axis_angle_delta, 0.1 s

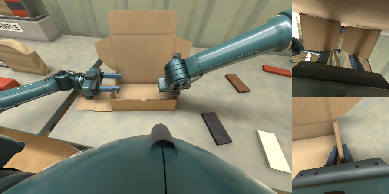R 468 -70 877, 53 -9 -84, 12 -98 18, 19. L 430 155 930, 13 -99 -5, 99 13 5, 57. Base. Head 6 51. Camera 101 7 1257, 63 7 -78, 11 -99 0

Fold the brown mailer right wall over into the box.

right position: 0.3 -0.2 -1.9; rotation: -0.69 -0.70 -0.17 1.8; gripper: 1.1
left position: 0.0 0.1 -1.5; rotation: 1.00 0.01 -0.09 0.9; gripper: 5.9
base: 0.0 0.0 0.0
head: 0.0 -0.1
